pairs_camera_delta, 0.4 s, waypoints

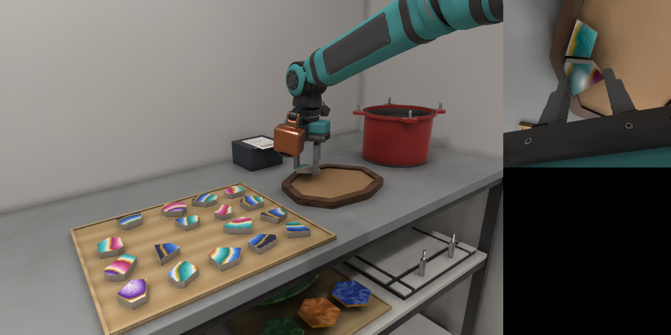R 144 -6 930, 4 94 33, 88 12 -46, 42. Camera 359, -4 -94 -33

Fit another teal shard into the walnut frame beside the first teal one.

position x=+0 y=+10 z=+3 grip=-10
